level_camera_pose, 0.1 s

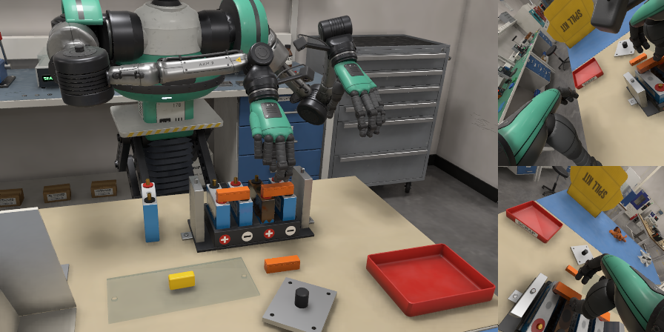R 64 360 814, 0 100 0, 27 0 -96, 33, tips 15 22 124, 24 70 126, 6 71 125, -10 41 66, -22 39 60. L 228 314 976, 0 100 0, -40 0 92, 96, tips 15 21 118, 21 -115 119, 4 -116 120, -13 -116 116, -28 -112 96. Base. Camera 510, 1 40 92, 100 -2 0
R516590453500600500527500404033t500500500i500500500m500500500r500500500l500500500 L557579494500600500460500592096t500500500i500500500m500500500r500500500l500500500 B500500500

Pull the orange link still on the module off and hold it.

R516598454500600500527500404023t500505500i500494500m500495500 Lr500499500l500499500
